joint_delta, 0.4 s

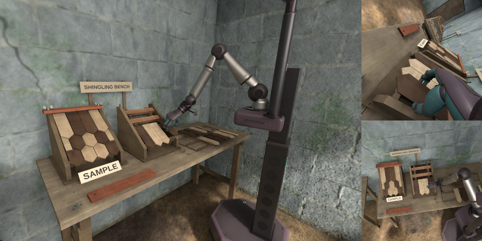R joints -18 47 5 106 -53 -21 -11, 539 261 918, 42 -7 -90, 18 98 0, 53, tips 15 12 124, 24 80 125, 7 80 125, -10 43 56, -22 42 51. Torso joints 770. Base. Camera -170 1168 1264, 55 -80 -25, -82 -57 4

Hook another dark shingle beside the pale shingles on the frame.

R495522491482507498490485t501518498i498491499m500491498r500499500l500500500
